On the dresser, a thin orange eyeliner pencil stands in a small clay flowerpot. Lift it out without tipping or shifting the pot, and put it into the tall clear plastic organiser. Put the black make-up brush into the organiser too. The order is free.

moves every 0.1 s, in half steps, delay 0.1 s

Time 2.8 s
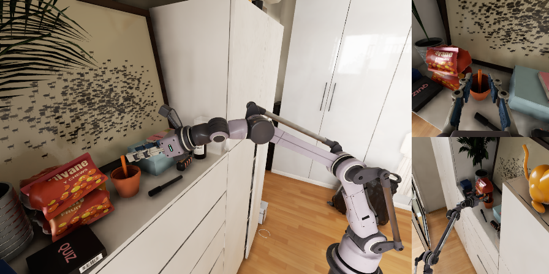C523 R452559366407534517518500598035

R464516508
R465514507499500502492
R475510505
R483506504
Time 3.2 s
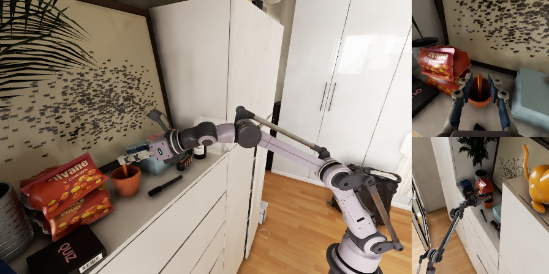C523 R445563367407533517518500598029

hold
hold
R500500500
R500500500500500500473
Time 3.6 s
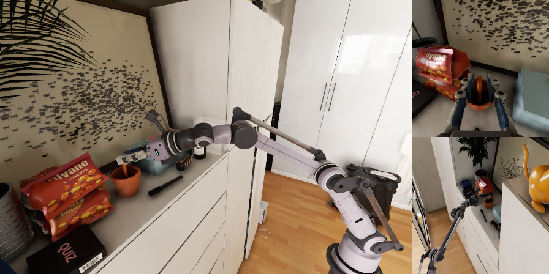C523 R443563368407533517518501598027

hold
hold
hold
hold
hold
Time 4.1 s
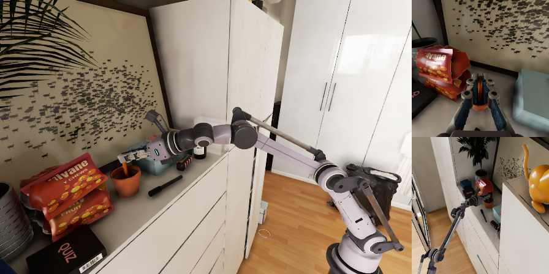C523 R443563368407533517518501598009

R504476501499502504500
R512450505498504511500
R523428510494506516500
R533414520493508520500
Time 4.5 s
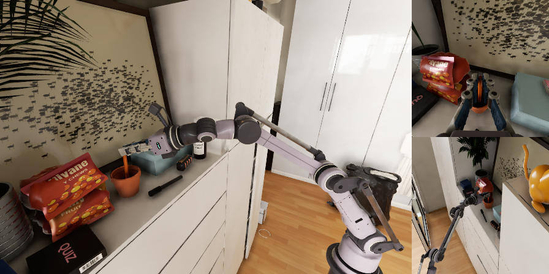C523 R445556369406529518520503598009

R545418536494510516500
R552432550495512512500
R557448565498514506500
R561458573499516502500
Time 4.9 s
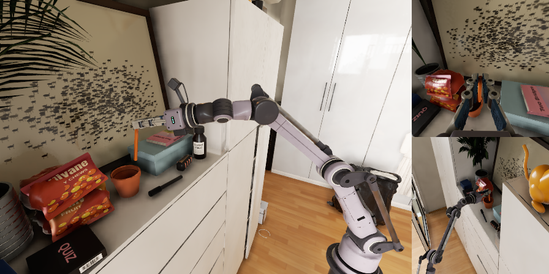C523 R455540377405520525527509596009

R563466577500518497500
R563472580501518496500
R562476582502518494500
R562478582502520494500
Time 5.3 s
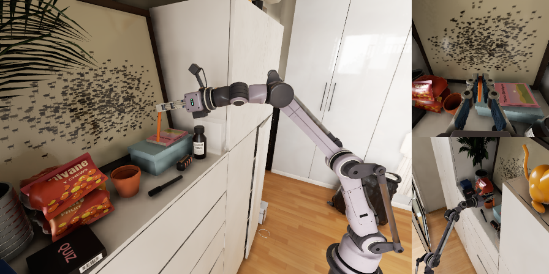C523 R469533394410522536539509592009

R563480583502520494500
R563482583502520494500
R563484583503520497500
R562486582503520497500
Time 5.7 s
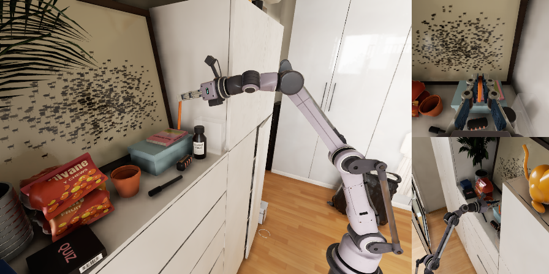C523 R481529410416525548551505586009

R560488581504518495500
R560488578504518495500
R555490571503518497500
R549494563503516497500
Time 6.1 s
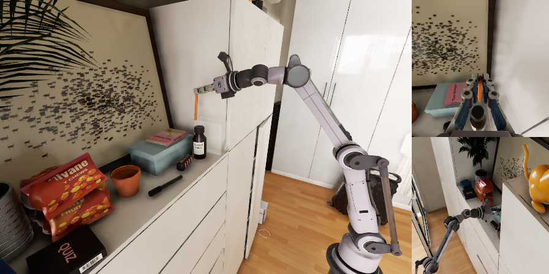C523 R496526430425526561563502577009

R539496549503512497500
R528496535501508498500
R514498517
R503500505
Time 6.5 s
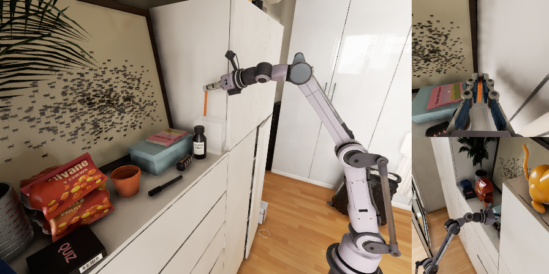C523 R504525439430527567569500572009

hold
hold
R490520499500504494500
R483542498498508487500
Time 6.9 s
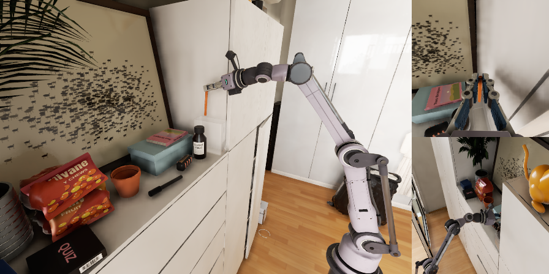C523 R504525440431527567570499572009

R476560500494512482500
R476570506491512479500
R481574510489512482500
R487572512484510488500
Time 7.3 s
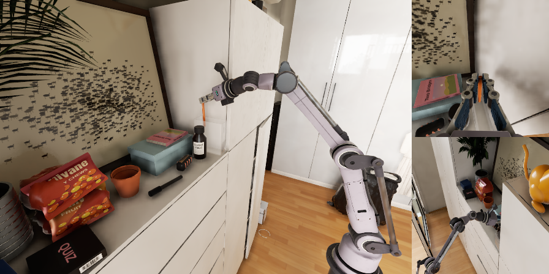C523 R499539441441538571575493566009

R494568516480508496500
R502560520480508502500
R505546515483506504500
R503530508486504504500
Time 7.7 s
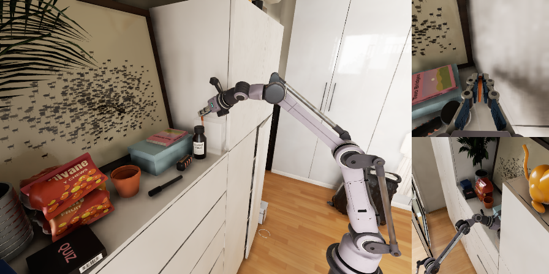C523 R498553444446548569579500561009

R502516504
hold
hold
hold
R500500500499500502510
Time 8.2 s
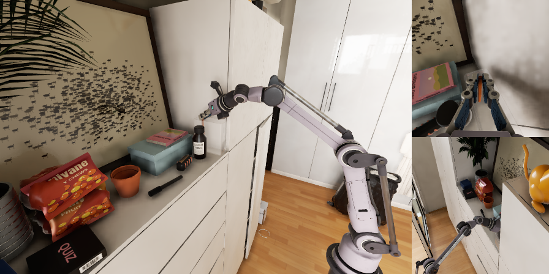C523 R498556445447551567580504560009

R500500500499500502507
hold
hold
hold
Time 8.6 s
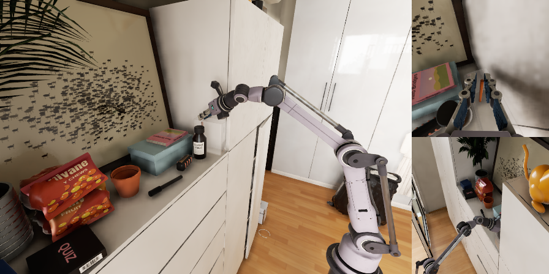C523 R498556445446551567580505560016

hold
hold
hold
R500490497496504505500
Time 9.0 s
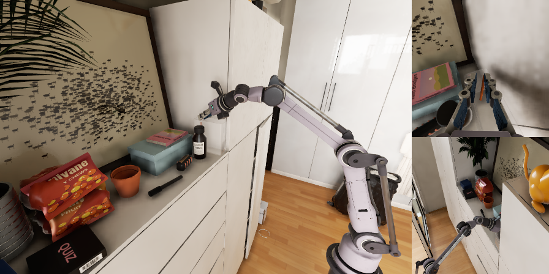C523 R498556445446551567580505560016

R499482492492508509500
R500478484487510512500
R501478480484512515505
R503478471480514517500
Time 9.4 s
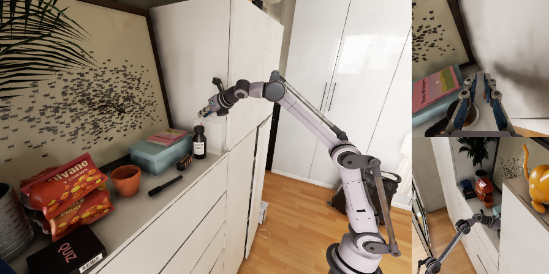C523 R498552443446552566582515555016

R506482463477512517510
R507486456474510518500
R505492454474510518504
R504498459476508516500
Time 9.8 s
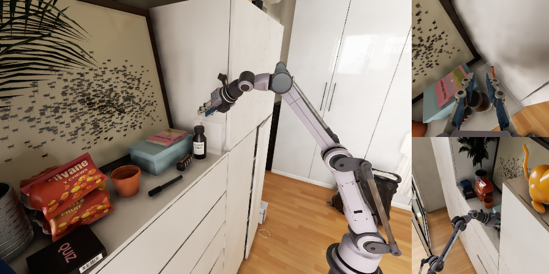C523 R500548434445557561583535543028

R504502461475506513500
R503506460474506512500
R503510460472508511500
R501516462469508508500
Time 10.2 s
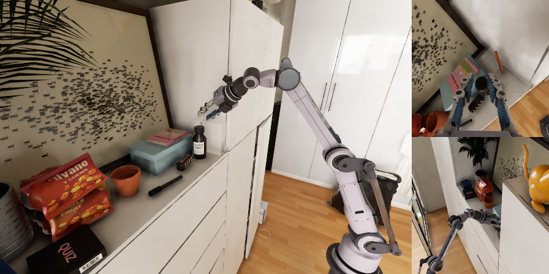C523 R500549425442562553581550530030

R499518462468506507500
R497520461468506507500
R496522462468506507500
R494524464465508507500
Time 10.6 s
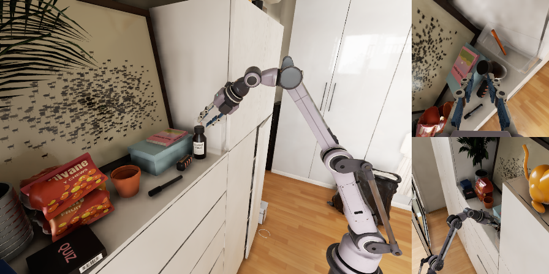C523 R500553417441570541579560512030

R492526464462508504500
R492526464463506503500
R490524465463506503500
R487524465462508501500
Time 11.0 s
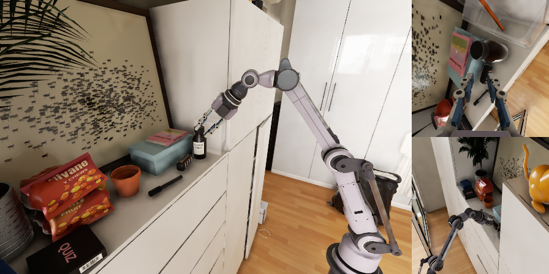C523 R498558410440576526577563493030

R486524467462508501500
R486524467462506499500
R483524467462506499500
R481524467462506499500
